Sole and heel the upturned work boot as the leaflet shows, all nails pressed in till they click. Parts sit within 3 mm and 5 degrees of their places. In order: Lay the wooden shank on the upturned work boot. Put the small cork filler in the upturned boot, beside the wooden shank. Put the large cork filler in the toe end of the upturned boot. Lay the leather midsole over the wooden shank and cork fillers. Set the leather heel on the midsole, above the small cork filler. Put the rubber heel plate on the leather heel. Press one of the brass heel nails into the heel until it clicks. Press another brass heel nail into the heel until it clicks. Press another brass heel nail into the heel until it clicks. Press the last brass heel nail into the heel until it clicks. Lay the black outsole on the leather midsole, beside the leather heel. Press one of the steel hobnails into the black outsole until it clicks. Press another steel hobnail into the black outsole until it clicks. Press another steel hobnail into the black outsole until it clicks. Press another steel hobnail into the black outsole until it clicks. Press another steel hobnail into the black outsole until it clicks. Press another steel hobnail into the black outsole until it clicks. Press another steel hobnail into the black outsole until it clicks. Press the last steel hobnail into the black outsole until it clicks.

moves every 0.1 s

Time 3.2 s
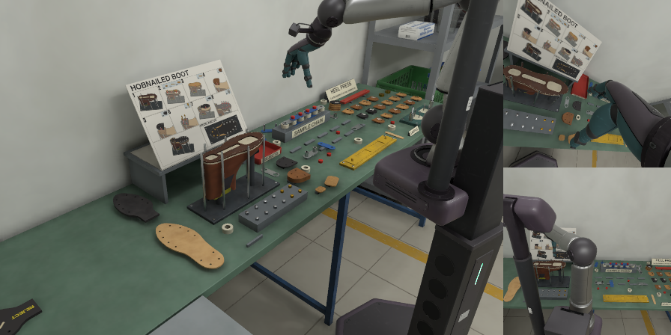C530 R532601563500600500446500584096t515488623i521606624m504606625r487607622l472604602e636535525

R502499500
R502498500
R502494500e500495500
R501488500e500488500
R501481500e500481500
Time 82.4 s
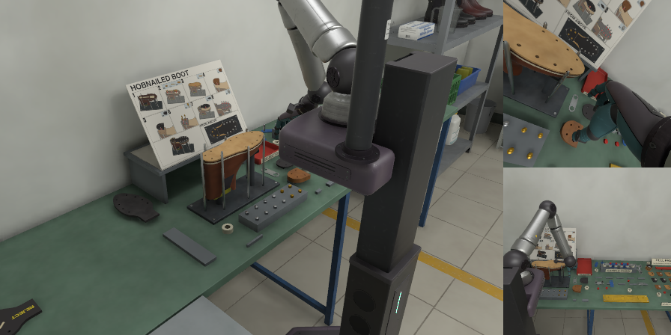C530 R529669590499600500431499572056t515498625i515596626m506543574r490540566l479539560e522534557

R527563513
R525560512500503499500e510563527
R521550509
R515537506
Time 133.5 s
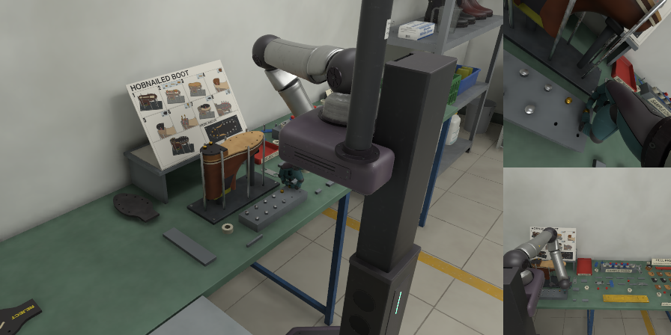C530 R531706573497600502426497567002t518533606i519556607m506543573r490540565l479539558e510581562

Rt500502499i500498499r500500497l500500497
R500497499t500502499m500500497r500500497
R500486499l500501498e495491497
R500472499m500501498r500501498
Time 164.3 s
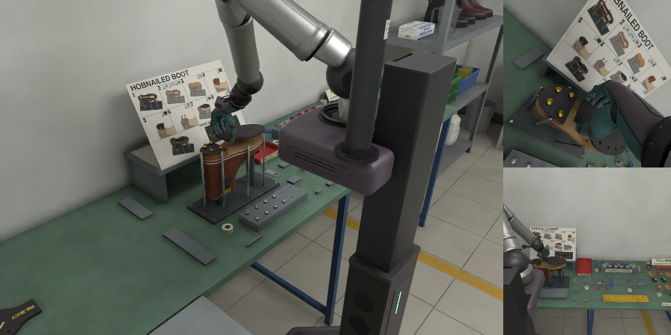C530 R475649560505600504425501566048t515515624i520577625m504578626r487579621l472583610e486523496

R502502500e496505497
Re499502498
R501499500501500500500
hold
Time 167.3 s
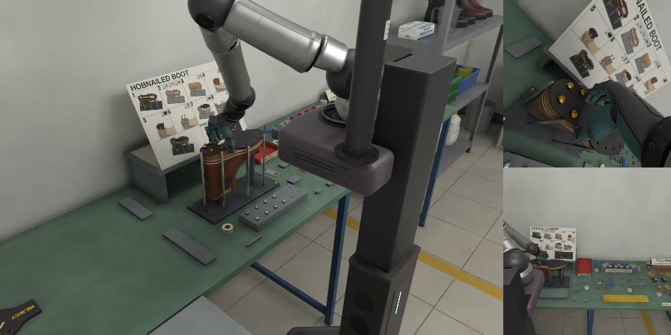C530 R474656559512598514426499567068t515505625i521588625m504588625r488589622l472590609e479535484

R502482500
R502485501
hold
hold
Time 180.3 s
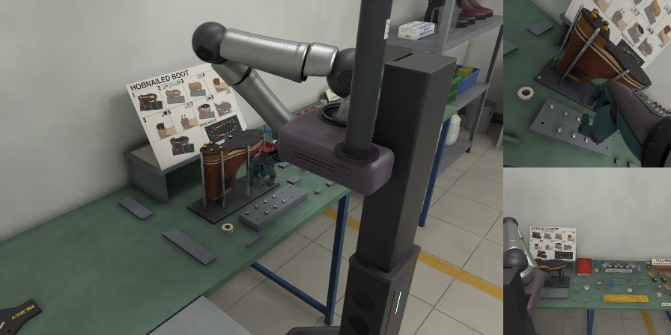C530 R506683539498600503431496572008t518530607i518564607m507543574r490541566l479539560e474563514

R512557478500493500500
R510547482500494500500
R507534486
R505519492500497500500
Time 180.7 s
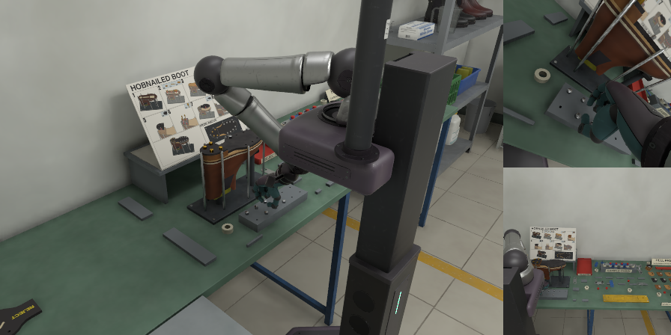C530 R509699533497600503426496567008t518530607i518564607m507543574r490541566l479539560e474583514

R503509496
hold
hold
hold
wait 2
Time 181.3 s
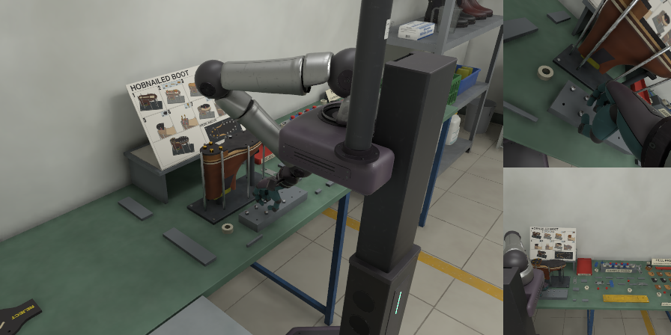C530 R509700532498600503425497567008t518530607i518564607m507543574r490541566l479539560e474586514

R501506500
R501512500
R501515500e502514498
R501513500t500505500i501496501
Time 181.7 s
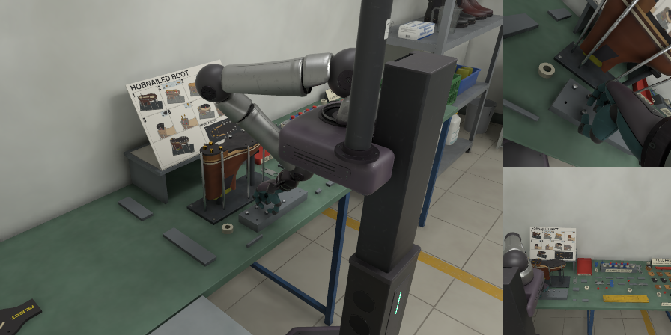C530 R509704532498600502425497566008t518530607i518563607m507543574r490541566l479539560e475589514

R501509500
Ri501495500
Rt500502500i500494500
Rt500496500i500495500
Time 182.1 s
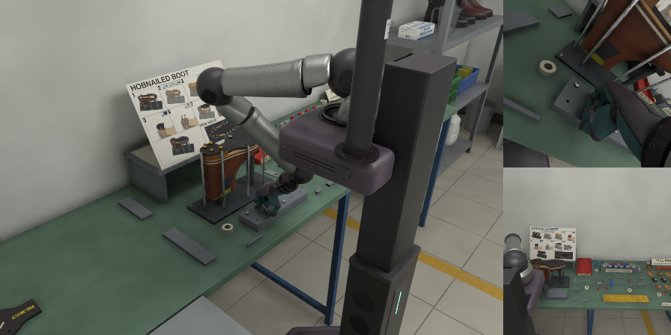C530 R509705532498600502425497567001t518534607i518557609m507543574r490541566l479539560e475591514

Rt500498499i500499499
Rt500501498i500498498m500500499r500500498l500501499
Rt500504499i500498498m500500497r500500497l501500497
Rt500504499i500497499l501500497
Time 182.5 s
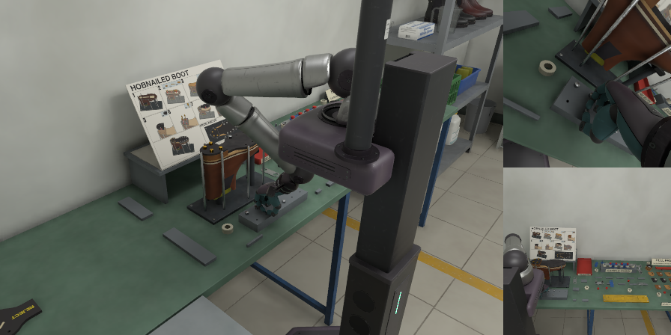C530 R509705532498600502425497567001t518534606i519557608m507543572r490541564l479539558e475591514

Ri501496498m500500497r500500497l501500497
R501498501t500502499i500497498m500500497r500500497
R501488501i500497499m500500497l500501498
R501474501t500501499m500501498r499501498
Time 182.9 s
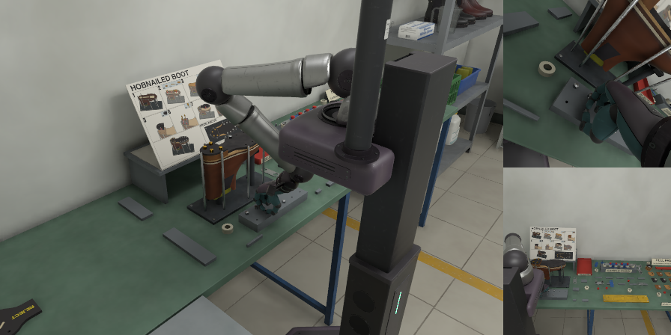C530 R509703532498600502425497567001t518534606i518557608m507543568r490541561l479540555e475590514

R501456502
R500444504e494448497
R498438512e498439498
R496438521e502432500
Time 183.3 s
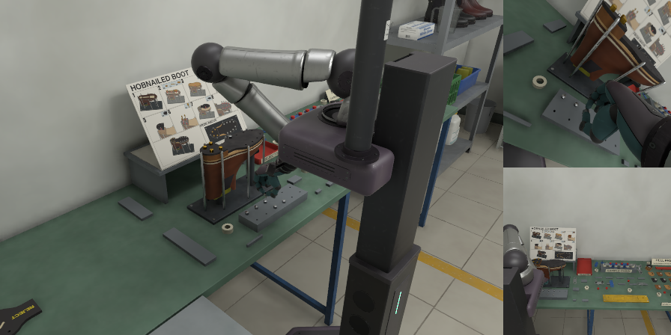C530 R509686535498600503425496566001t518534606i518557608m507544567r490541560l479540554e473575513

R494439529e508427502
R494441532e514426502
R493441533e520424499
R493442534e526423497
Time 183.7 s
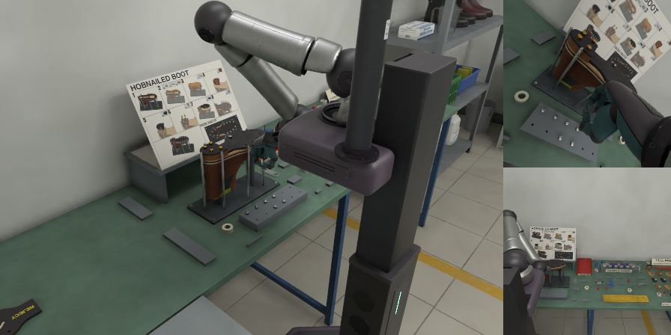C530 R506666545498600502425497566001t518534606i518557608m507544567r490541560l479540554e477551514

R492443536e531424495
R491448538e534431494
R489460539e530448497
R487474538e522468501
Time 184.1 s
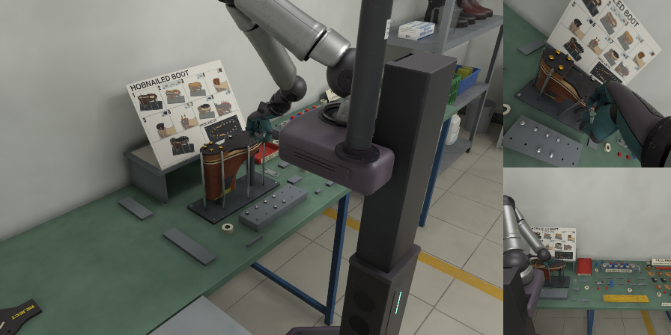C530 R502650557497600502425497567001t518534606i518557608m507544567r490541560l479540554e487527512

R487487533
R487495528
R483501532
R476506539
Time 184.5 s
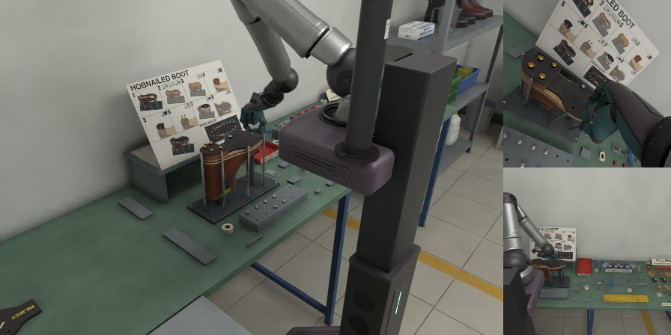C530 R496648568498600502425497567001t518534606i518557608m507544567r490541560l479540554e491524515

R470511546e497516518
R467515546e495520518
R471514538e494519515
R478511527e496515512
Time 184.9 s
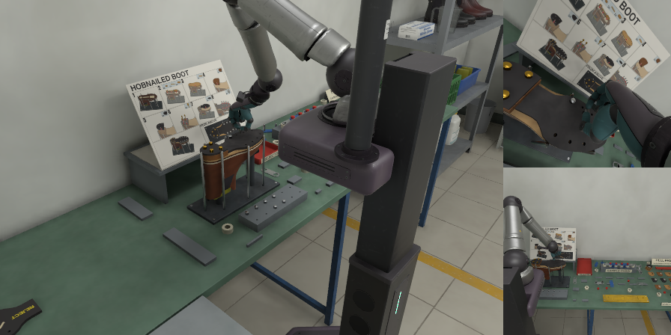C530 R485653582498600502425497566001t518534606i518557608m507544567r490541560l479540554e490529521

R488505516i501496497e497509507
Ri501497498
hold
hold
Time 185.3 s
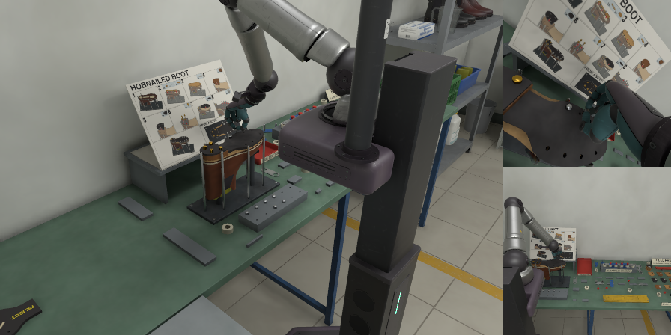C530 R483654585498600502425497567002t518534606i519557608m507544567r490541560l479540554e489531522

hold
R501502499
R500504499
R500505499
R500505499
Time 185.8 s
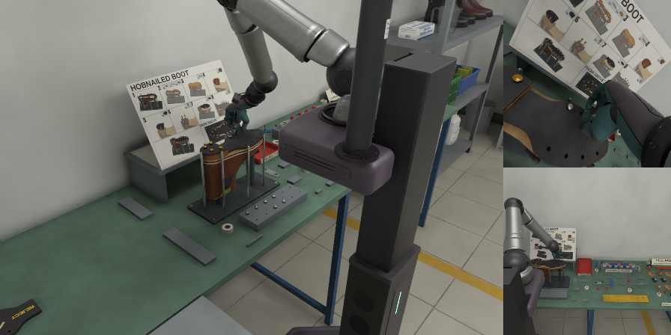C530 R483655585498600502425497567002t518534606i519557608m507544567r490541560l479540554e488532522

R501504499
R502503499
hold
hold
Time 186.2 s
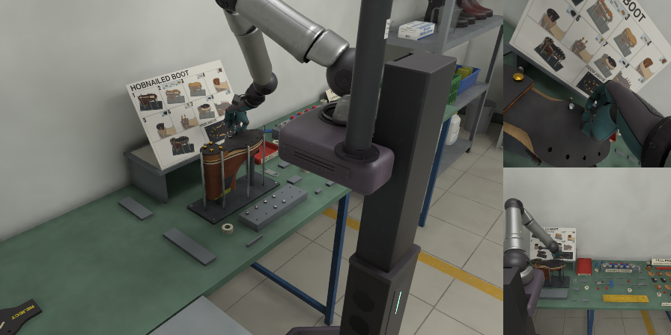C530 R483656585497600503425496566002t518534606i519557608m507544567r490541560l479540554e488533523

Rt500502499i500496498m500500501r500500501l500500501
Rt501508496i502491495
R502503499t502515492i503485490m500500499r500500499l500501500
R502505499t503522486i504479484m500500497r500501497l500501498
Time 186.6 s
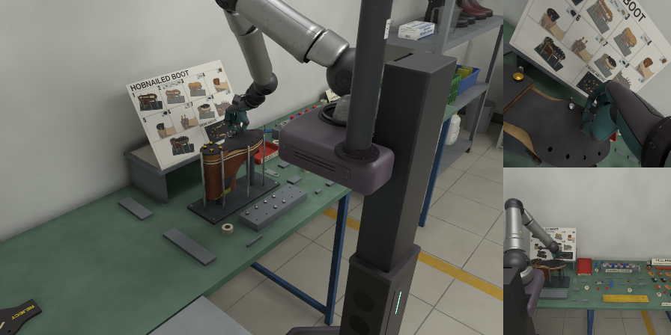C530 R483656585497600503425496567001t518534606i520557608m507544568r490541561l478540555e488533523

R502507499t503525484i504477482
R502509499m500500497r500501497l500501498
R502511499m500501498l500501498
R502512499m500501498r500501498
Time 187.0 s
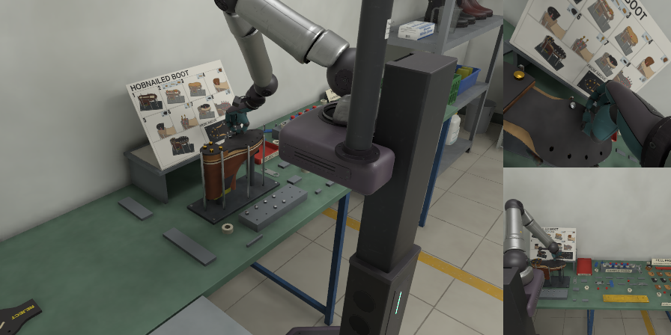C530 R483658584497600503425496567001t517534606i519557608m507545564r490542557l478542552e487534523

R502515499
R503517499
R503515499
hold
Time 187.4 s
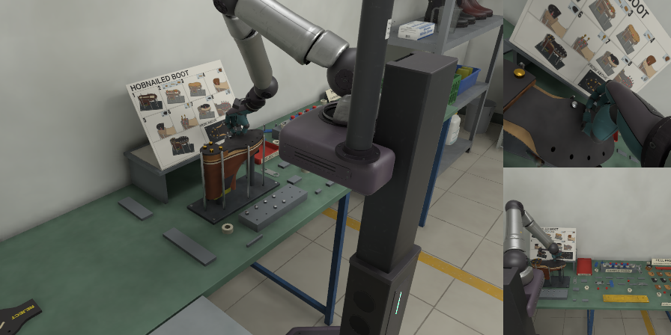C530 R483659584497600503426496567002t516535605i519557607m507545563r490543556l478542551e487536524

hold
hold
R502506500
R501501500t504519489i504481488
R501499500t501507497i501493497
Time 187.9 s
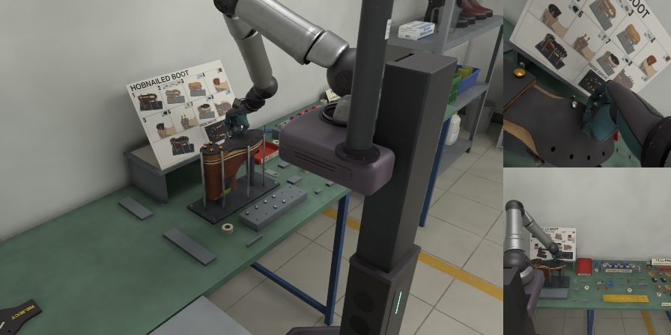C530 R483659584497600503425496567002t516535606i519557607m507545563r490543556l478542551e487536524

R501496500t500499500i500501500
R502487500t500497500i500503500
R504477498500500501500t500495501i500504500e508481492
R511475490501498502500t500497500i499505500m500500501r500500501l500500501
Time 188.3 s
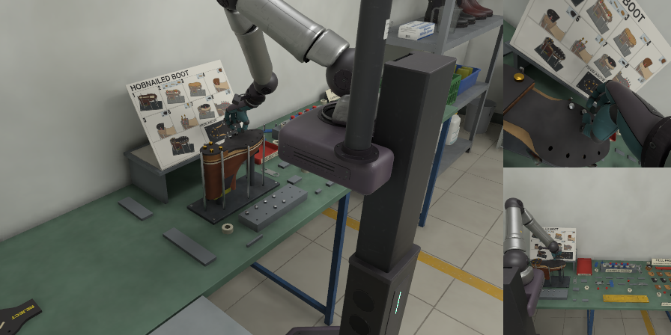C530 R483655584497600502425496566007t516531606i519561607m507545563r490543556l478542551e488532523

R520482479503494504500t501499500m500499505r500498503l501498503
R531495466504489507500t501500500m500500506r500497504l501498505
R539504458506485510500i500501500m500500506r500498507
R544509453507483511500m499500505l500500503e497532530
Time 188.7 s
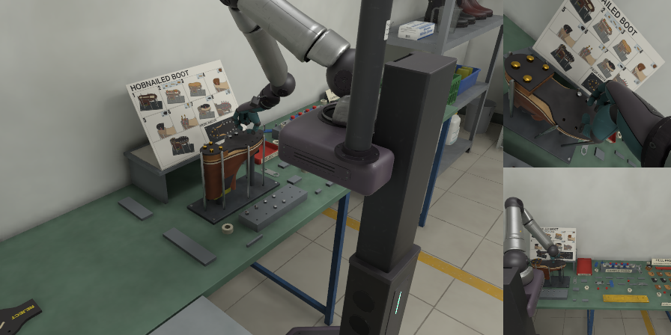C530 R493653574489599507418487556009t517530606i518563607m507545570r490540563l478540556e489531523

R544509453507483512500m499499505r500500504l500500502e498540537
R537507459506485510500m500500502r500500502l500500502
R529505467504488508500m500500502
R522505474503491506500m500500501r500500501
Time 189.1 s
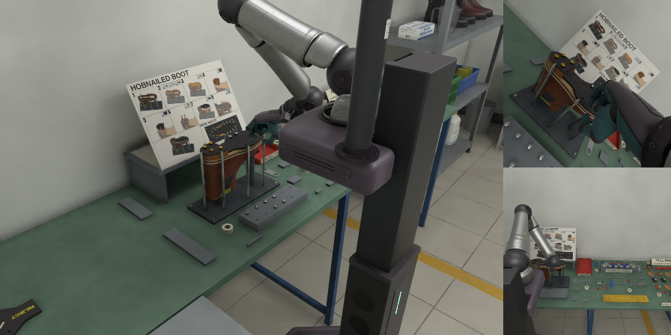C530 R504655561477597511412475541008t517530606i518564607m506544574r490540565l478540558e489543534

R518509478502494504500
R516523479500500500500l501499501
R514539478497506496500e497539512
R513552477495511493500e496545509
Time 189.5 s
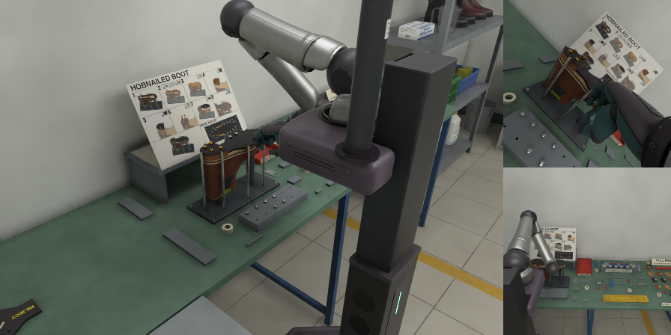C530 R509663554477597510413475542008t517530606i518564607m506544574r490540566l479539559e490553540

R512558477494513492500e496547507
R513561478494514491500e498548506
R513561478494514491500e498548503
R512560478494514491500
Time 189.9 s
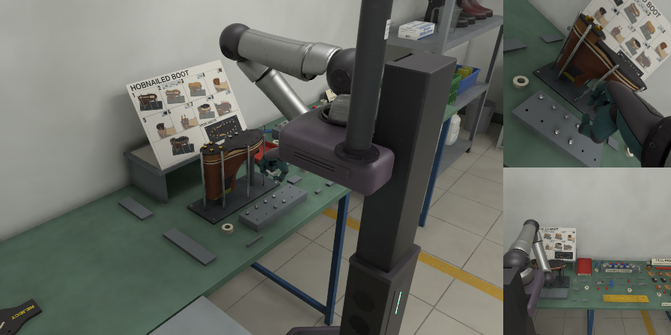C530 R514684547488599506418487556008t517530606i518564607m506544574r490540566l479539559e488569542

R511557479495513492500
R509546483496511493500
R507534488497508495500
R505519493
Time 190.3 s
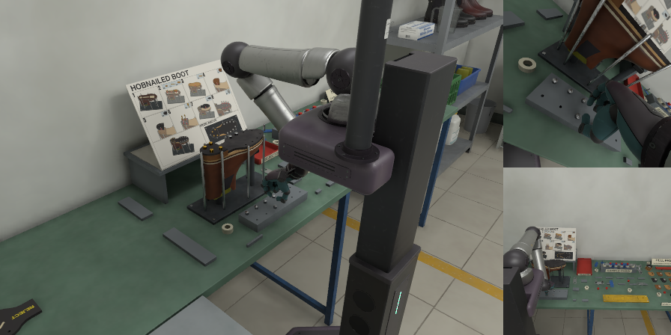C530 R517699541496600503425495566008t517530606i518564607m506544574r490540566l479539559e489581543

hold
hold
hold
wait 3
R501506500
